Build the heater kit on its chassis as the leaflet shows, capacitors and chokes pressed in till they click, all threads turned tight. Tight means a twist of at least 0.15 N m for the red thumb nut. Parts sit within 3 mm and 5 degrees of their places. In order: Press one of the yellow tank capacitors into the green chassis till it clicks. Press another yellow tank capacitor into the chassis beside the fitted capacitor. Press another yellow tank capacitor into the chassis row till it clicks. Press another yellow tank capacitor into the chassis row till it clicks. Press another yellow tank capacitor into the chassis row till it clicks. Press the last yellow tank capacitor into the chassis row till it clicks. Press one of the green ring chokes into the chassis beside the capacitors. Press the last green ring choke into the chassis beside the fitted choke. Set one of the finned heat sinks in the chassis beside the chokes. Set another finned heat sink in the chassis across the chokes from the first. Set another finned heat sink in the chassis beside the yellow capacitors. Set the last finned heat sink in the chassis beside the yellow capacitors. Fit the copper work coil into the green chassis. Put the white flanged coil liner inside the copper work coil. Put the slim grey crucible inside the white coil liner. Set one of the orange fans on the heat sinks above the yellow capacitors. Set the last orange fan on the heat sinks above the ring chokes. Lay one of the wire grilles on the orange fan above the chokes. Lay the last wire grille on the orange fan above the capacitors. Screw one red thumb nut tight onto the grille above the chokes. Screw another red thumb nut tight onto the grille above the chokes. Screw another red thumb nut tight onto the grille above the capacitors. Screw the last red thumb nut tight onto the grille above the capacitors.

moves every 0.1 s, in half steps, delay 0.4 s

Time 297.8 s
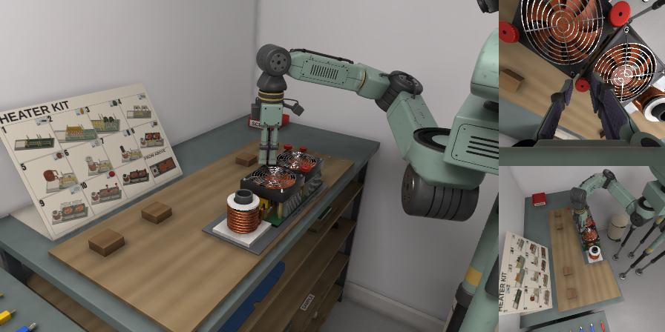C525 R516598473499600500530500405030e602558492

R500500500500374500500e502496499
R499500498501372502500e499508503
R499500498501372502500e502496499
R499500498500374500500e500500500
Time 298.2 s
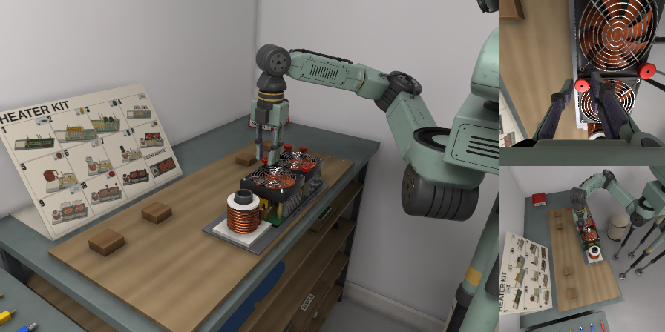C525 R516598473500600500593500465030e602558492

R502500499502376499500e501494497
R502500499500384500500e497512504
R500500500500422500500
R500500500500468500500
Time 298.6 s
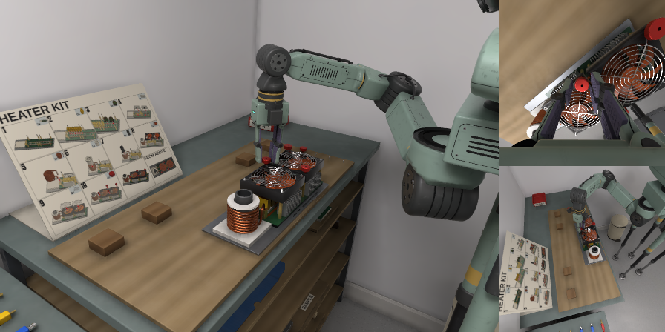C525 R516598472499600500586501552030e602558492

hold
hold
R500500500500508500483
R498500501500520500500
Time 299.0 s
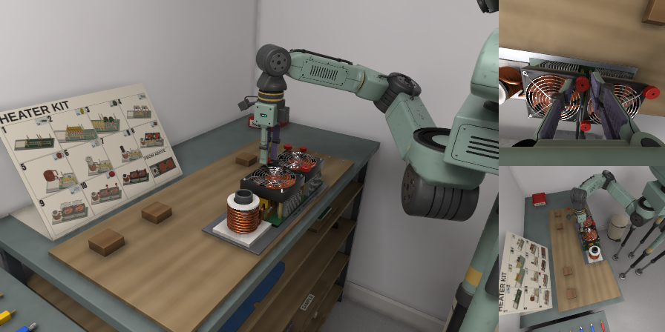C525 R516598472500600500535500594030e601560493

R498500501500544500500e505480493
R500500500500568500500
R500500500500594500500e513458485
R500500500500614500500
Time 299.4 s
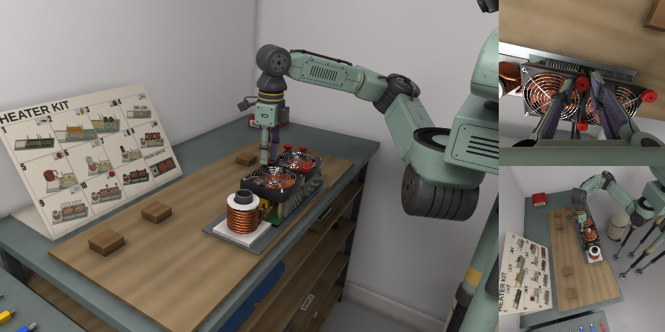C525 R516598472500600500538500593028e601560492

R500500500500624500500
R500500500500628500500e506478490
R500500500500628500500e502498499
R501500502500626500500
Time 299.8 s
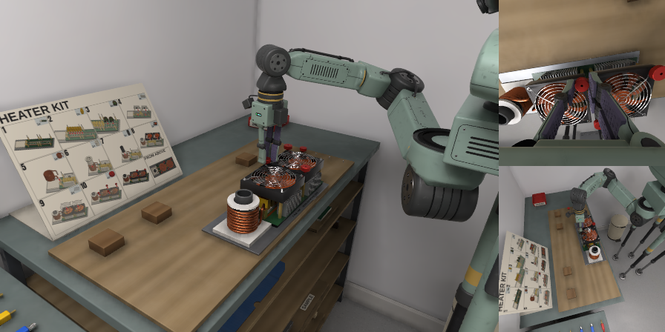C525 R516599473500600500580500561022e603553490

R501498502498628501500e501504502
R501498502498626501500e503502501
R501498502500626500500e501504502
R501498502500626500500e501504502
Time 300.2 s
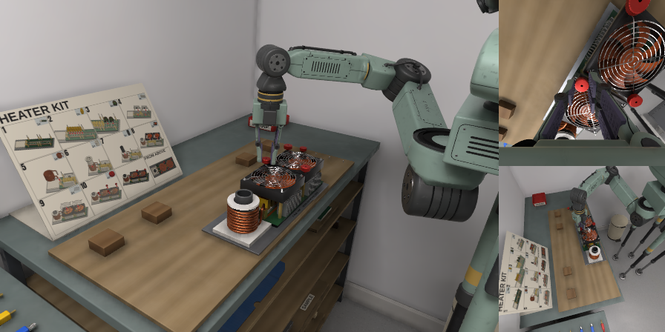C525 R516599472500600500597500476022e604550489

R503498501500626500500e502498499
R503498501500626500500e502498499
R503498501500628500500e504496498
R503498501500628500500e503502501
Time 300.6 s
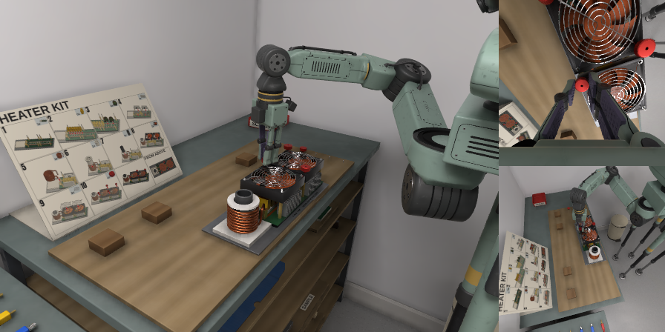C525 R516599473500600500541500409022e604550489

R503498501500626500500e503502501
R504498500498628501500e504498498
R504498500498626501500e503504501
R504498500498626501500e504496498
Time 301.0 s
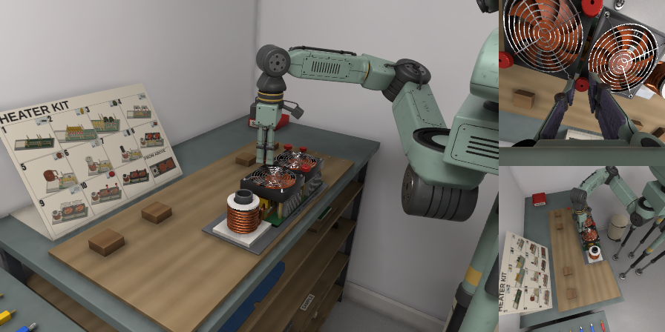C525 R516599473500600500456500410022e604550489

R504498498498626501500e503502501
R504498498500626500500e502498499
R504498498500628500500e500502500
R504498498498618501500
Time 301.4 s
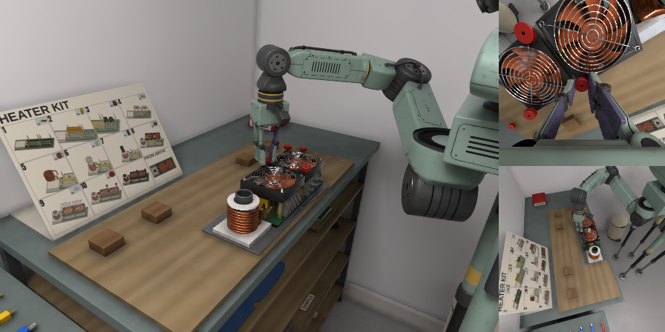C525 R516599473500600500402500479022e604550489

R504498498498576501500
hold
R502498499499506498500
hold
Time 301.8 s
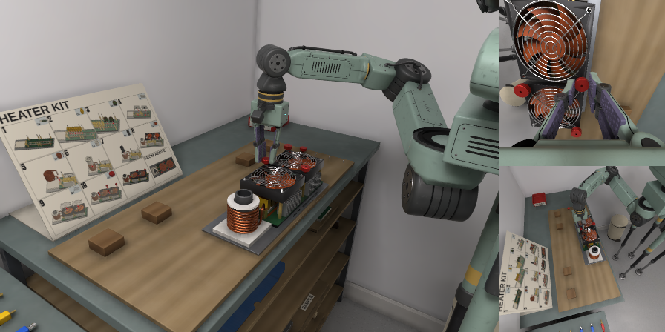C525 R516599473500600500422499563022e604549488

hold
R504498498500492500510
R504498498500480500508
R502500499499456498500
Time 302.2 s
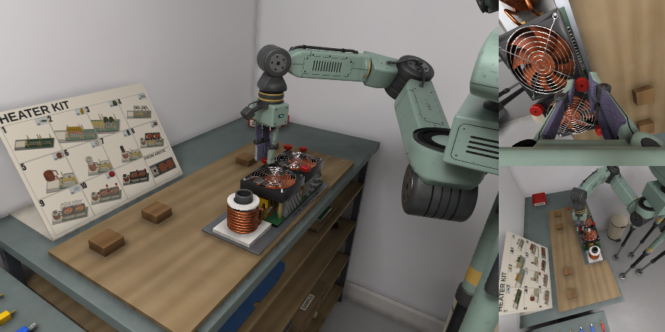C525 R516599473499600500439499580022e605548488

R498500501499432498500e490526512
R498500501500404500500
R500500500500384500500e488544517
R500502500502378499500e487540515
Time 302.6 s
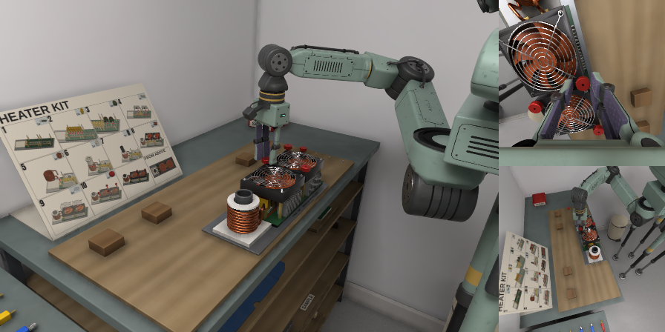C525 R516598472499600500428500570030e605550489

R500500500502376499500e494514505
R500500500500376500500e497508504
R501500502500372500500e502498499
R499500503500372500500e502496499
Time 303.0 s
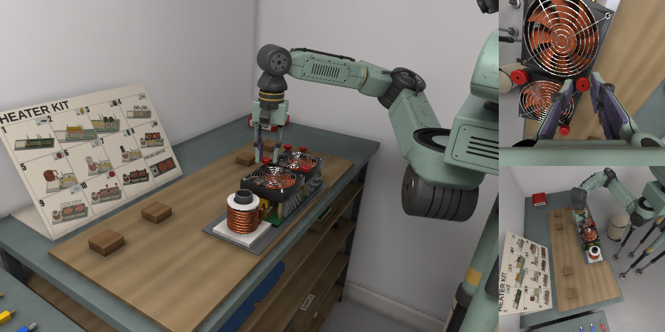C525 R516598473500600500400500501030e602558492

R498500501500372500500e499496498
R497500499500376500500e498500501
R500500500501376502500e498502501
R500500500501372502500e500500500
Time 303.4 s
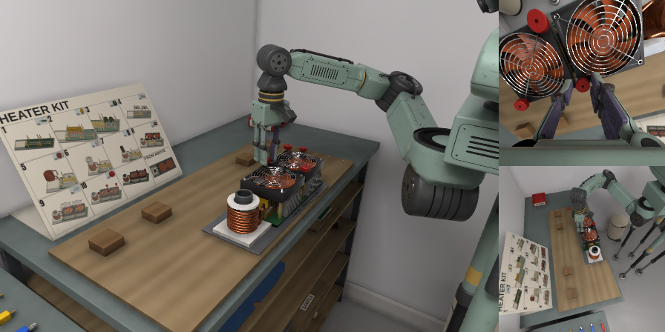C525 R516599473500600500437500422030e602558492

R500500500500374500500e498502501
R498500501502372499500e499494498
R498500501502372499500e498502501
R499500498500372500500e502498499
